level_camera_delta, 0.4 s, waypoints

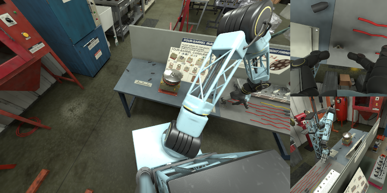R 715 731 408, 5 100 0, 99 -5 -13, 51, tips 0 -38 160, 30 125 157, 0 36 162, -30 125 157. Base. Camera 1614, 0 83 55, 100 0 0

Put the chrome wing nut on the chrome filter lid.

R501555500500513500501t500500500i500500500m500500500r500500500 B500500500
